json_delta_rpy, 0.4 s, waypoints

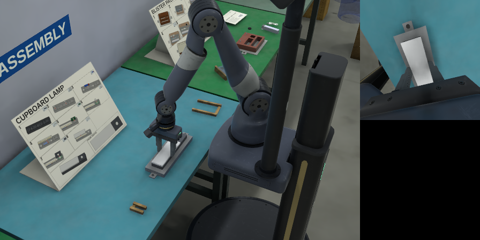R 321 181 46, 1 0 -100, 100 -1 1, 45. Base. Camera -289 1272 1204, 35 -69 -63, -89 -45 0

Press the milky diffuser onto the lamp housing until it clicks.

{"arm": {"position": {"x": -0.6, "y": 0.3, "z": -1.4}, "rotation": {"roll": -0.1, "pitch": 0.0, "yaw": 0.0}, "grip": 0.32}, "base": {"forward": -0.1, "left": 0.0, "turn_left": 0.0}}
